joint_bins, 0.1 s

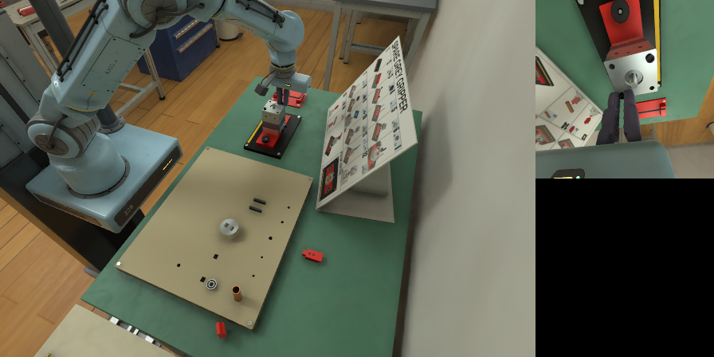R joints -19 42 36 92 -46 65 -41, 466 371 93, 0 0 -100, -100 4 0, 7. Torso joints 521. Base. Camera 712 -303 602, -26 58 -77, 92 38 -2

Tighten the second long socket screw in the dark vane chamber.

122 126 118 126 135 127 163 0 128 128 128 128
